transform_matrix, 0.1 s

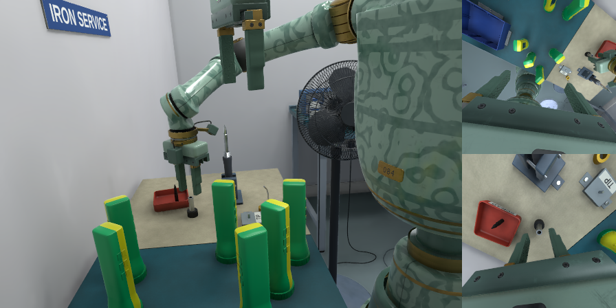R 469 -310 78, 1 0 -100, -58 81 0, 40. L 411 -26 358, 0 0 -100, 0 -100 0, 110. Base. Camera 564 434 400, -26 -92 -31, -95 29 -7
right matrix: -0.812 -0.583 0.005 0.469 -0.583 0.812 -0.001 -0.310 -0.004 -0.003 -1.000 0.078; gripper: 0.040
left matrix: 1.000 0.000 -0.001 0.411 0.000 -1.000 0.000 -0.026 -0.001 0.000 -1.000 0.358; gripper: 0.110
base: 0.000 0.000 0.000

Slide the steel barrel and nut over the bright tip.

right matrix: -0.812 -0.583 0.005 0.471 -0.583 0.812 -0.001 -0.311 -0.004 -0.004 -1.000 0.062
